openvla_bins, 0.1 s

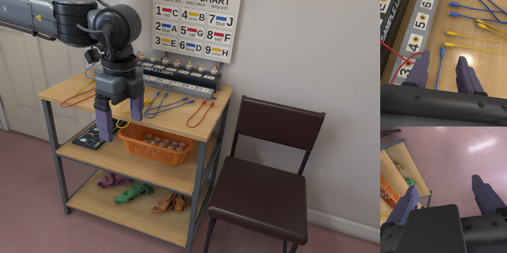R -150 -5 616, -9 85 52, -45 43 -78, 94. L -317 -302 1275, 59 75 29, -23 50 -83, 46. Base. Camera 564, 9 -85 -52

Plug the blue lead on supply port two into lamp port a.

128 128 128 128 128 128 255 126 138 134 126 129 124 125 128 128 128
